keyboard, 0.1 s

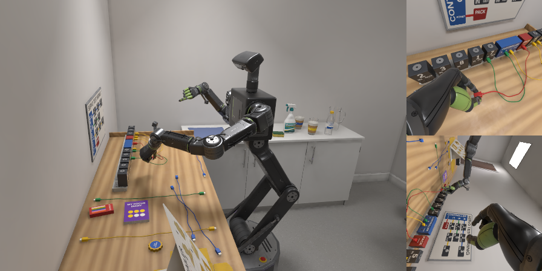R -133 454 1881, -88 38 -29, 18 -30 -94, 13, tips 14 27 125, 15 66 126, 6 43 74, -10 40 66, -21 39 59. L -262 678 1450, 23 78 58, 95 -30 1, 2, tips 16 -33 124, 16 -55 126, 6 -45 63, -10 -42 56, -22 -42 51. Base. Camera 781, 1 35 94, 100 -3 0

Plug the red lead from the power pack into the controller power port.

R> x1 L> d4 r9 w16 l4 x2
